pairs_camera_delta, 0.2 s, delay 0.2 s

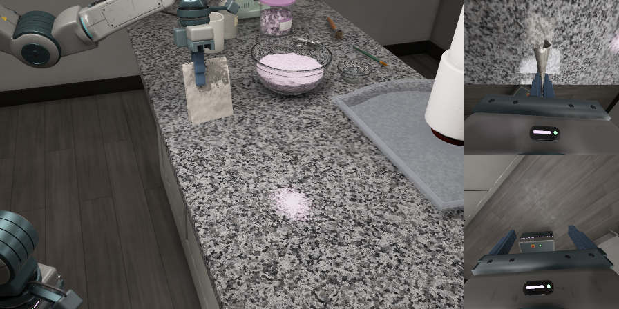R -283 279 710, -2 81 59, -29 56 -77, 110. L -71 -165 1069, 5 90 43, 34 39 -86, 3. Camera 1528, 2 -81 -59

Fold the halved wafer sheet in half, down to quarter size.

R: position x=+0 y=+0 z=+0 rotation rx=+0.0 ry=+0.0 rz=-0.1 | L: position x=+3 y=+3 z=-7 rotation rx=-9.7 ry=+2.0 rz=-2.9 grip=+3
